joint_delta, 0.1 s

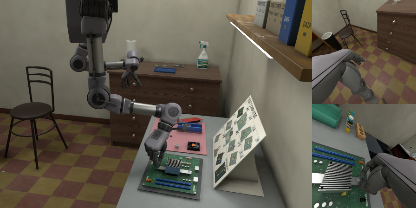R joints -4 5 86 -22 -107 132, 288 -398 52, 0 0 -100, -71 -71 0, 6, tips 14 31 124, 22 60 125, 5 45 63, -12 43 56, -28 40 51. L joints -29 -2 123 -27 -100 139, 219 359 139, 39 3 -92, 69 -67 27, 96, tips 15 12 123, 26 -105 124, 5 -106 125, -16 -106 122, -40 -102 103. Torso joints 618. Base. Camera 143 -1356 713, 12 92 -38, 99 -11 4

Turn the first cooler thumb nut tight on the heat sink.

R500504501508497500494t503512497i499490496r500500500l500500500 L500499500499500500500
